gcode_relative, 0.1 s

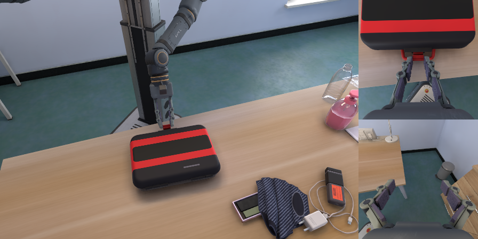R 612 -233 319, 75 43 -50, 51 -86 4, 106. L 328 380 55, 42 34 -84, 64 -77 1, 28. Camera 842 727 692, -61 -34 -71, -47 88 -2

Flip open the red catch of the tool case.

T2 G91 G1 X-1.0 Y-1.0 Z-3.8 A0.5 B-0.7 C0.0 S22.8
